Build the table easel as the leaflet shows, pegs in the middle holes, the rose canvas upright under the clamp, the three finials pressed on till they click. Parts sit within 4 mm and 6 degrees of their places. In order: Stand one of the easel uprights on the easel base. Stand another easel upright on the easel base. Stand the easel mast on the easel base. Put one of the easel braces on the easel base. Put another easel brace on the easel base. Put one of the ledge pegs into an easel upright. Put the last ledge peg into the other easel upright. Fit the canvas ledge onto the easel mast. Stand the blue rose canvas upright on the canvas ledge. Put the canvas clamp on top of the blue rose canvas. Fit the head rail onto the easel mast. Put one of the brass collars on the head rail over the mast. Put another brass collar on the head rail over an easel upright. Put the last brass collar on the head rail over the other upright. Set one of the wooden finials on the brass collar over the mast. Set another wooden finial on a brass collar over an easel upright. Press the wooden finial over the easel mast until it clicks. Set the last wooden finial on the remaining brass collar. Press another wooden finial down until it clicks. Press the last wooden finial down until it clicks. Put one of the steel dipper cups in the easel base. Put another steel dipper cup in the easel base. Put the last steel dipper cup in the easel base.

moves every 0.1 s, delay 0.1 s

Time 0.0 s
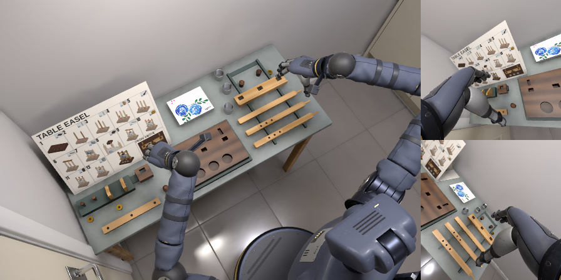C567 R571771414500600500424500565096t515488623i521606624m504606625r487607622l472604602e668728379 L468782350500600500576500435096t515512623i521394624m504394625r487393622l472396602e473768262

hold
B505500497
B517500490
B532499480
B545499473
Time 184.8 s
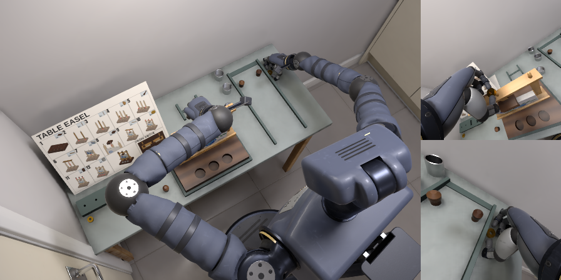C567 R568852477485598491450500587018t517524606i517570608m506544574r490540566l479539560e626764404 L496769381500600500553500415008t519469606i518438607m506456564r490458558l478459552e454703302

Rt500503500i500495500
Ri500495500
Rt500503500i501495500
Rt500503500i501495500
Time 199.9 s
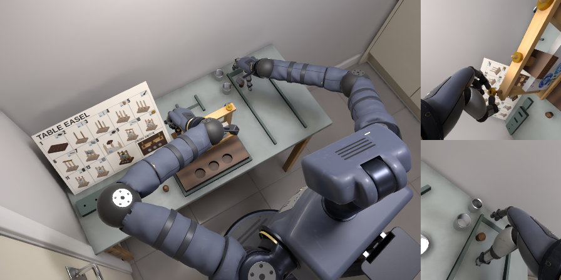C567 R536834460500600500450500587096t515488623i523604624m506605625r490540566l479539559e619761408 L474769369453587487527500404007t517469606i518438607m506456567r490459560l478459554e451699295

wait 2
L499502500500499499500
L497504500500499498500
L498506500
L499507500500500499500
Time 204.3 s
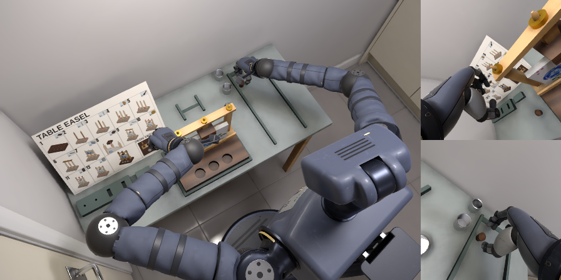C567 R536834460500600500450500587038t515520624i524573625m506573625r490540566l478539560e619761408 L462784358470595489550506414019t517477606i517430607m506456574r491460566l479461559e444711280

L491549483507486491500e497532484
L494550483507486491500e499533486
L497551484506487491500e501532489
L500551486505489492500e503531493
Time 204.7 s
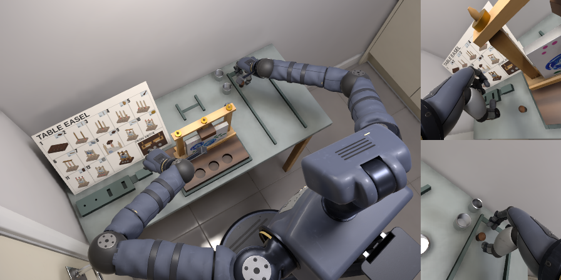C567 R536834460500600500450500587038t515520624i524573625m506573625r490540566l478539560e619761408 L458806350486599494569505428019t517477606i517430607m506456574r491460566l479461559e443725273

L502548488504490493500e504529495
L504543490503492494500e505526498
L503534493502495496500e504519500
L502524496501498498500
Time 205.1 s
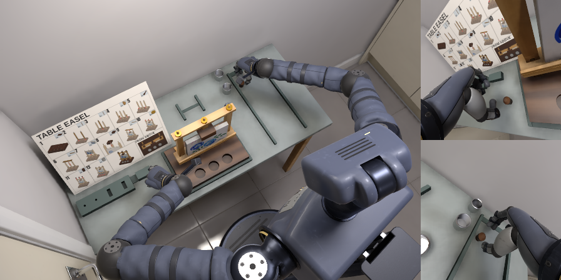C567 R536834460500600500450500587038t515520624i524573625m506573625r490540566l478539560e619761408 L459827345498600499579501439019t517477606i517430607m506456574r491460566l479461559e444738270

L501512499
hold
hold
hold
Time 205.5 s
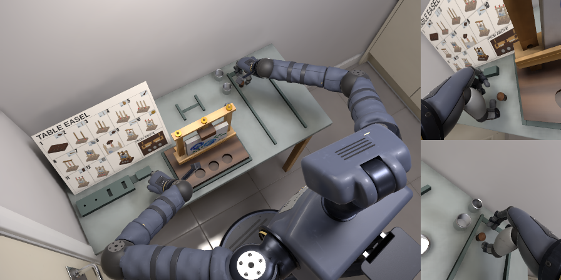C567 R536834460500600500450500587038t515520624i524573625m506573625r490540566l478539560e619761408 L460834344500600500580500441019t517477606i517430607m506456574r491460566l479461559e445742271

hold
hold
R501500500
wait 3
Lt500500501i500499502m500500501
Lt501505509i500492511m499499512
Lt502518517i501479517m498486535
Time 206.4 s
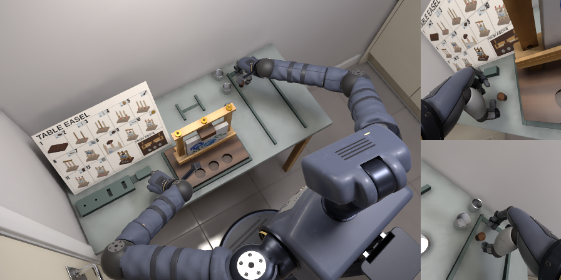C567 R536834460500600500450500587038t515520624i524573625m506573625r490540566l478539560e619761408 L460834344500600500580500441019t517477606i517429608m506456574r491460566l479461559e445742271

Lt499528515i504471513m499456547
Lt500528507i505478505m501443536
Lt498518501i506490501m502455516
Lt498509499i504496500m502475502
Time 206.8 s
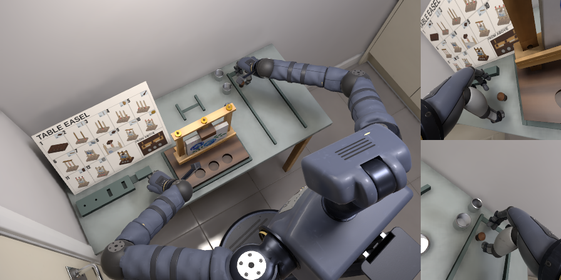C567 R536834460500600500450500587038t515520624i524573625m506573625r490540566l478539560e619761408 L460834344500600500580500441079t517503624i520400625m505418623r491460566l479461559e445742271

Li502497499
Lm500496499
hold
hold
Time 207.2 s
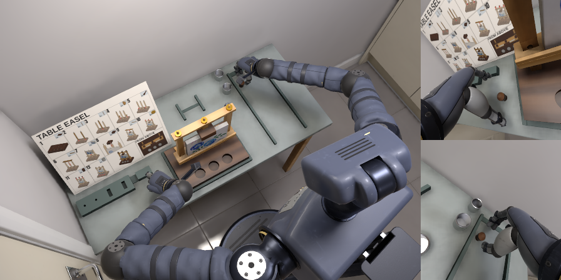C567 R536834460500600500450500587038t515520624i524573625m506573625r490540566l478539560e619761408 L460834344500600500580500441096t515512623i523397625m507394625r491460566l479461559e445742271

hold
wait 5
R500506500500501500500 Lt500495501i500499500m500502500
R500513501 Lt500485501i500508500m500511500
R499517501 Lt500484501i500509500m500513500
